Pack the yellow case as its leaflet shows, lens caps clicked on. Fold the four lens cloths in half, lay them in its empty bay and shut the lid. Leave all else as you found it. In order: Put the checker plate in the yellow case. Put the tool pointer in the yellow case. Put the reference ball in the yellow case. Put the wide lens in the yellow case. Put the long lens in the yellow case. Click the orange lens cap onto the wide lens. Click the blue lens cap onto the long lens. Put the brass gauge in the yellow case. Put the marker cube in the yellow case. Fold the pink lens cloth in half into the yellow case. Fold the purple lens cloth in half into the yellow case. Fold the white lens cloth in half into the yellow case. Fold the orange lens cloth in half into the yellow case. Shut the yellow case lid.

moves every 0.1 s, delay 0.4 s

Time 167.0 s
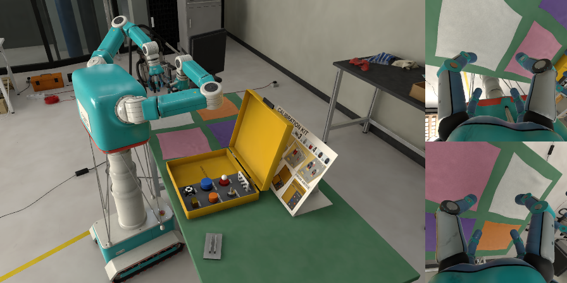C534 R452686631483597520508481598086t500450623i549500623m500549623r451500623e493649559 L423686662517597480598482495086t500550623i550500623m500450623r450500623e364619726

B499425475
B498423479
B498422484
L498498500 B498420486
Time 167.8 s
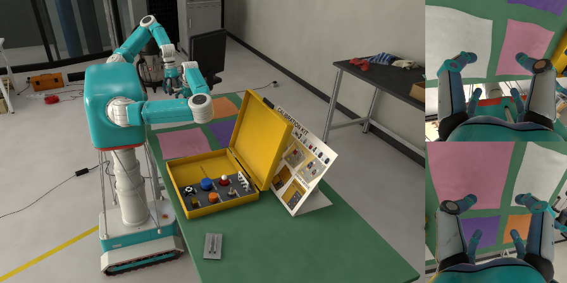C534 R462686613488597523533481593086t500450623i549500623m500549623r451500623e482649531 L442686651511597477594482471086t500550623i550500623m500450623r450500623e404619728

hold
L499499502
R496497502
hold
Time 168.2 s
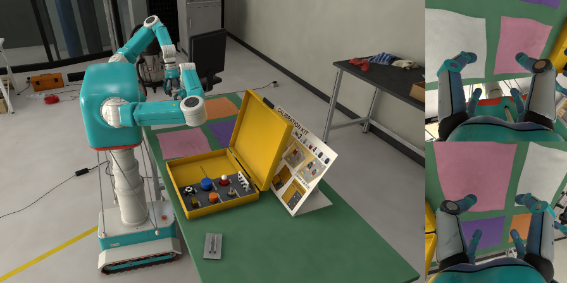C534 R461686606491597524541481589086t500450623i549500623m500549623r451500623e476649525 L444686645510597476591482463086t500550623i550500623m500450623r450500623e411619726

R501499498
hold
hold
hold
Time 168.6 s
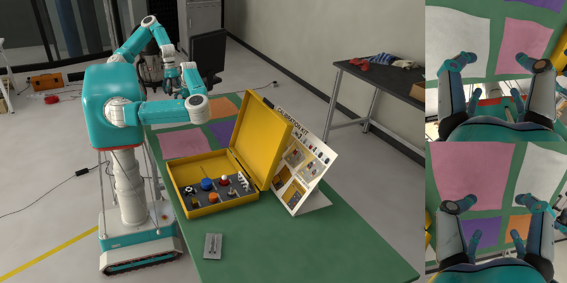C534 R460686611489597524535482592086t500450623i549500623m500549623r451500623e480649528 L442686650511597476593482469086t500550623i550500623m500450623r450500623e407619727

hold
hold
R498502497 L499502497 B501502482
R502507489500502500500t500501500i499500500m500499500r502500500 L505508489500502500500t500499500i499500500m500501500r501500500
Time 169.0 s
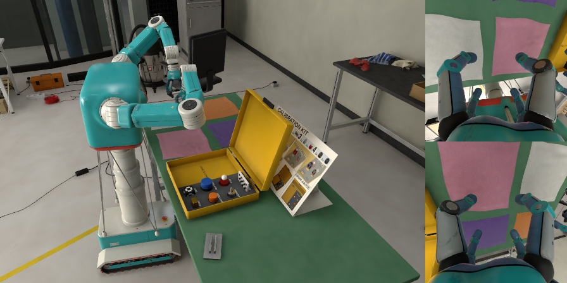C534 R462686604491597525542481589086t500450623i549500623m500549623r451500623e474649520 L446686644509597476590482461086t500550623i550500623m500450623r450500623e417619724

R503513484500504500500i499500500r501500500 L507513483500504501500
R495515491500501500500 L501515489500501500500i500500499m500500499r500500499
R496520493t500505500i493500500m500493500r507500500 L498520490t500496500i494500500m500506500r506500500
R498524488t500501500i499500500m500499500r501500500 L499523484t500498500i499500500m500501500r501500500
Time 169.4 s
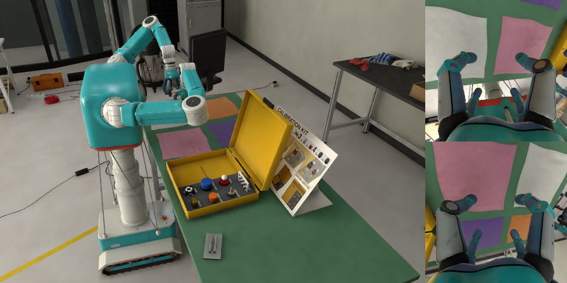C534 R460687606490597524539482590086t500450623i549500623m500549623r451500623e478649525 L444687645510596476591481464086t500550623i550500623m500450623r450500623e410619725

R498525484500501500500t500503500i495500500m500495500r506500500 L501525480501501500500t500496500i494500500m500506500r506500500
R496525484500502500500t500499500i501500500m500501500r499500500 L501525481500502499500t500501500i499500500m500501500r501500500
R496525483500502500500 L502525480500502499500t500500499i501500500m500499500r499500500
R498525482500502500500t500500499i501500500m500501500 L503525479500502500500i501500500m500499500r499500500e522513475
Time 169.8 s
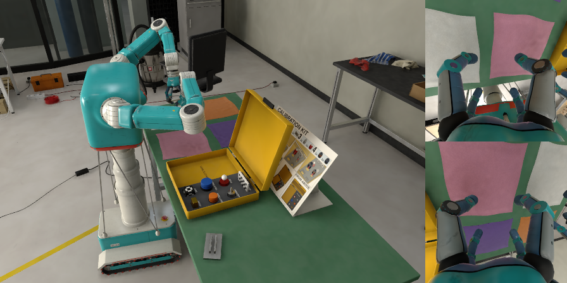C534 R461695601491597524542482589080t500453623i546500623m500546623r454500623e475653517 L446695639509597475591482462081t500548623i547500623m500453623r453500623e421621719

R498526482500502500500t500501500r499500500 L504526478500503500500t500499500i501500500m500499500r499500500e521514476
R497526483500502500500 L503526481e519517477
R497527487500502500500 L501527485500502499500e516518481
R498530490 L501529489e513519486
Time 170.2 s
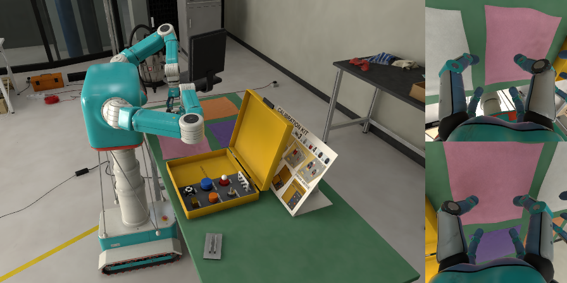C534 R460707594491597524543482588079t500453623i546500623m500546623r455500623e474659510 L447707630509597476590482460079t500547623i546500623m500454623r454500623e431626711

R499527494 L501527494
R499522498 L499522498
R499516500 L499516500
R499512500 L499511500
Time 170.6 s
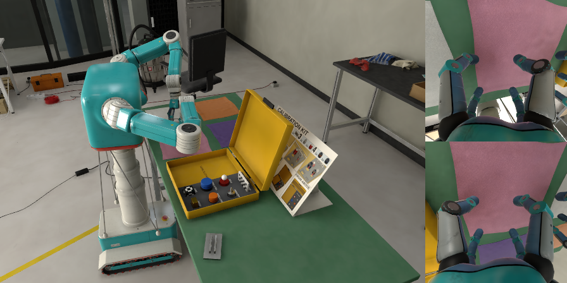C534 R460719588492597525546482587078t500454623i546500623m500546623r454500623e471666503 L448719623508597476588482457079t500546623i546500623m500454623r454500623e439633701

L499505499
R499501500 L499501500
hold
hold
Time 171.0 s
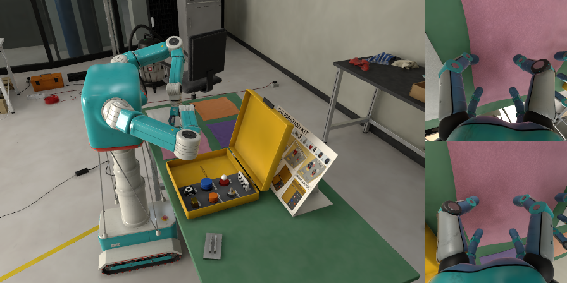C534 R460728587492597525546482587078t500454623i546500623m500546623r454500623e469672501 L448728622508597475588482457079t500546623i546500623m500454623r454500623e442640698

hold
hold
L499498500
L499497500
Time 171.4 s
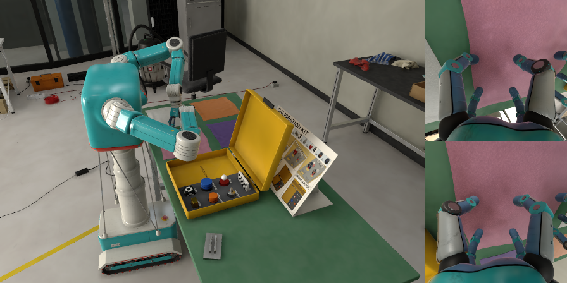C534 R460729587492597525546482587078t500454623i546500623m500546623r454500623e469673501 L448729622508597475588482457079t500546623i546500623m500454623r454500623e442642698

hold
hold
hold
R500500497 L500500497
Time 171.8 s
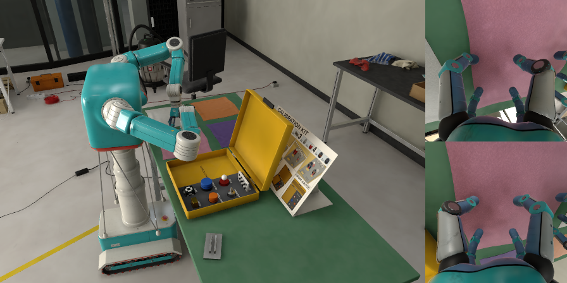C534 R460729587492597525546482587078t500454623i546500623m500546623r454500623e469673501 L448729622508597475588482457079t500546623i546500623m500454623r454500623e442642698

R501501495 L501502495
R501502494 L501503494
R501502494 L501503495
R500503496 L500503496
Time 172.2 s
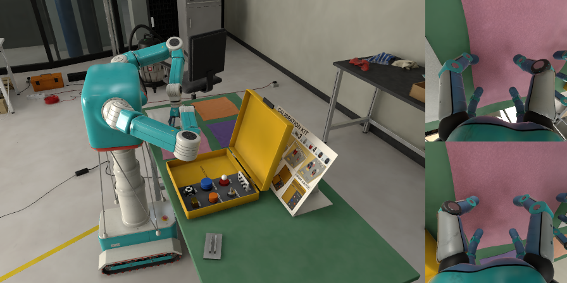C534 R460729587492597525546482587078t500454623i546500623m500546623r454500623e469673501 L448729622508597475588482457079t500546623i546500623m500454623r454500623e442641698

R500503498 L499504498
R500502500 L499503499
R499500500
hold
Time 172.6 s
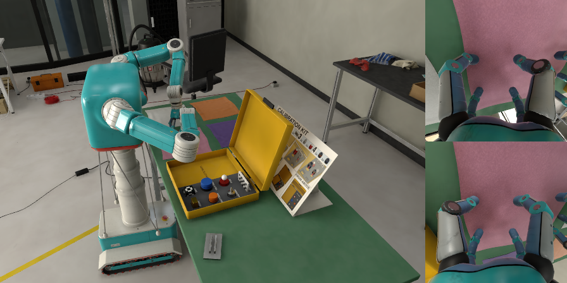C534 R460731585492597525546482587078t500454623i546500623m500546623r454500623e468673499 L449731620508597475588482457079t500546623i546500623m500454623r454500623e443643696

hold
hold
R500500500 L500500500
L500501500
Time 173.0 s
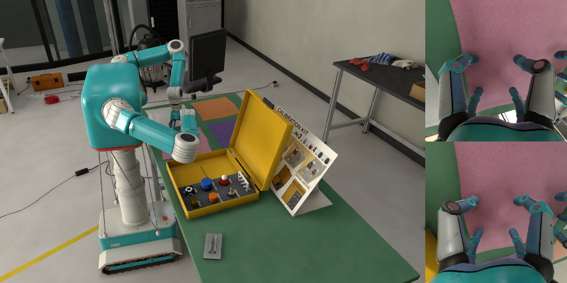C534 R460732584492597525546482587078t500454623i546500623m500546623r454500623e467674499 L449732619508597475588482457079t500546623i546500623m500454623r454500623e444644696

R499501500 L499501500
R499501500 L499501500
R499502500 L499501500
L499501500
L499502500
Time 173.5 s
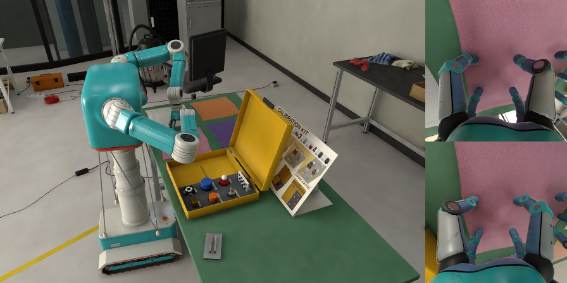C534 R460732584492597525546482587078t500454623i546500623m500546623r454500623e467674499 L449732619508597475588482457079t500546623i546500623m500454623r454500623e444645696

hold
hold
R499501499t500503500i496500500m500496500r505500501 L499501501t500498500i496500500m500504500r503500500
Rt500509499i487500498m500487498r513500499 Lt500493499i490500499m500510499r510500499
R500502498t500516497i478500495m500478495r523500496 L499502502t500498500i497500500m500503500r503500500
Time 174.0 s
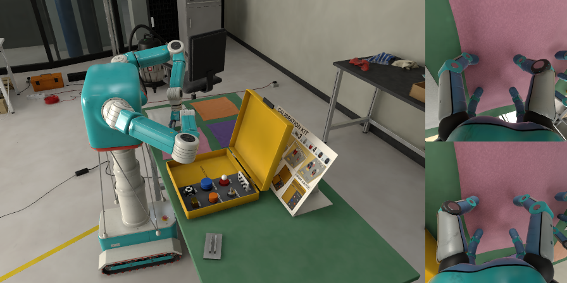C534 R460733584492597524546482587078t500454623i546500623m500546623r454500623e467674499 L449733619508597476588482456078t500546623i546500623m500454623r454500623e444645695

R499502498t500520496i473500493m500473493r529500493 L499501502t500493499i489500499m500511499r510500499
R500500498t500516496i481500495m500481495 Lt500498501i498500501m500502501r500500501
Rt500493502i512500503m500511503r489500503 L499501502t500495500i493500500m500507500r507500499
R500499499i518500505m500518505 Lt500499501i499500501m500500501r500500501
R500499498t500491503i514500504m500514504r486500504 L498501502t500495499i493500499m500507499r507500499
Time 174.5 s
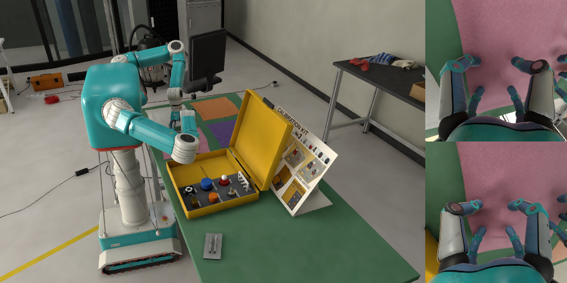C534 R461733584492597524546482587052t500465622i530500621m500530621r469500621e467674499 L449733620508597476588482457070t500542623i542500622m500459622r460500623e444645696

Rt500496502i506500502m500506502r494500502 Lt500498500i498500500m500501500r500500501
R500500498t500498501i500500501m500500501r499500501 L498501502t500495499i494500499m500506499r506500499
R500501497t500503500i493500499m500493499r506500499 Lt500498500i498500501m500501501r500500501
Rt500508498i486500496m500486496r512500497 L499501501t500496500i495500500m500505500r507500499
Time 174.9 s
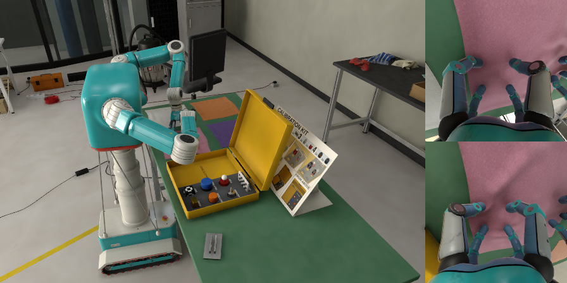C534 R461733584492597525546481587052t500467622i533500622m500533622r468500622e467675498 L449733620508597476588482457061t500538623i538500623m500463623r464500623e443645696

R500501497t500513496i478500493m500478493r520500493 L499501501t500498500i499500501m500501501r501500500
R501500498500500499500t500515495i479500492m500479492r521500492 L498501502t500497499i495500499m500505499r506500498
Rt500511497i486500495m500486495r514500495 L498501502t500491498i486500497m500513497r513500496
R500499499t500492504i510500506m500510506r489500506 L498501502t500497501i497500501m500503501r502500501
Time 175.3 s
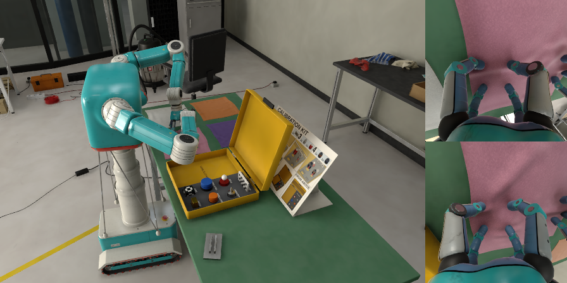C534 R461733583492596525546482587053t500467622i534500623m500534623r468500623e467674497 L448734621508597476588481457053t500533623i534500622m500467622r468500623e443645697

R500499498t500489505i516500507m500516507r483500507 Li498500501
Ri515500506m500515506r485500506 L499499501t500499500i498500500m500502500r502500500
R499500499t500495502 L499500501t500501500i502500501m500497501r498500500
Rt500495502r497500501 Li502500502m500496501r498500500
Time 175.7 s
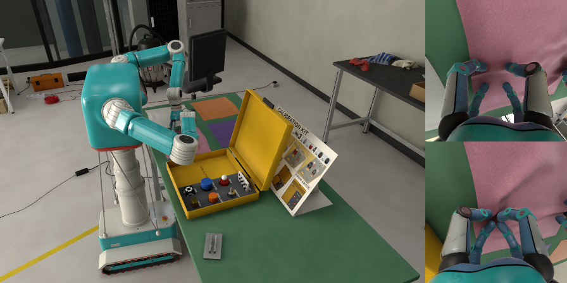C534 R461734582492597525546482587014t500483618i511500616m500511616r490500616e466674497 L448734622508597476588482457039t500527622i527500621m500475621r477500621e443646698

Rr496500501 Lt500501501i503500502m500495502
Rt500494502 Li504500502m500494502r498500501
Rt500496502i499500500m500499500r498500501 Lt500498500i501500501m500498501r501500500
R499500498t500501500i494500498m500494498r504500499 Lt500496499i496500500m500504500r505500499
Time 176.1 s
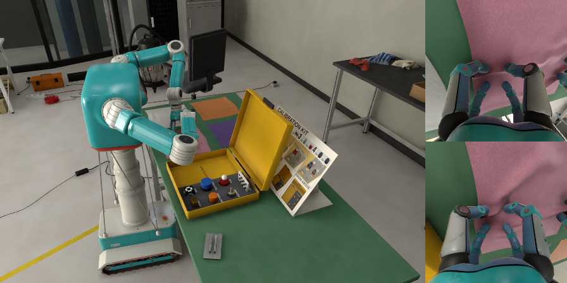C534 R461734582493597525546481587038t500476622i527500623m500527623r475500622e466674496 L448734622508597475588481457038t500527623i525500622m500476622r475500622e443646698

R500501498t500506499i488500496m500488496r511500497 L499501501t500496500i498500501m500501501r503500500
R500501498t500511496i481500492m500481492r519500493 L498501502t500496499i496500499m500504499r504500499
R501500498t500514494i479500490m500479490r521500490 Lt500492497i489500496m500511496r511500496
Rt500512494i484500492m500484492r516500491 L499501502t500499500i499500500m500501500r501500500
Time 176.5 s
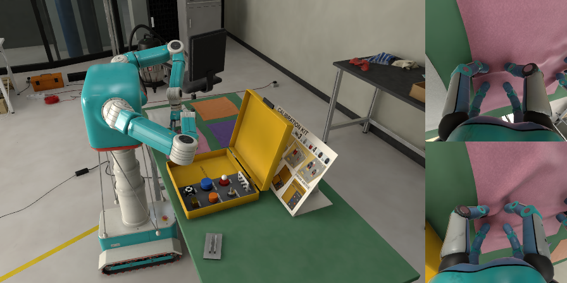C534 R461734582493597525546481587038t500476622i527500623m500527623r475500622e466674496 L448734622508597475588481457039t500527623i525500622m500475622r473500623e443646698

R500499499t500508497i491500496m500491496r509500496 Lt500496498i494500498m500506498r506500498
R500499498t500505499i495500500m500494499r506500499 L499499501t500491497i488500495m500512495r512500495
Ri495500499m500493498r507500498 L499499502t500485493i481500490m500519490r520500490
R500499499t500507497i493500497m500491496r508500496 L499499502
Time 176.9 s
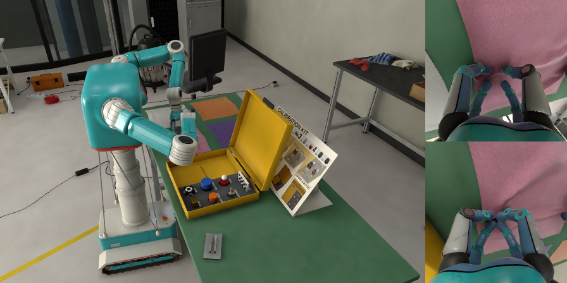C534 R462734581492597525546482587006t500488618i507500615m500508615r493500615e466674496 L448735623508597476588482457025t500520621i518500621m500482621r481500621e443646699

R500499498t500508497i492500496m500490495r510500495 Lt500492497i489500495m500511495r510500495
Rt500509496i491500495m500489494r511500494 L498499501r507500497
R499500498i490500495 L498500501t500507507i512500507m500488507r491500509
R499501498t500510495i490500494m500488493r512500493 L499500502t500508505i506500504m500494504r491500506
